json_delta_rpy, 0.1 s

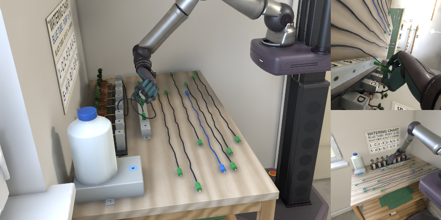R 654 177 950, 57 57 -59, -71 71 0, 1, tips 18 35 106, 18 57 108, 7 45 63, -10 43 56, -22 42 51. Base. Camera 682 1354 1493, -9 -89 -44, -99 13 -5

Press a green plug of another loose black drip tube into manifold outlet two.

{"arm": {"grip": 0.00}}
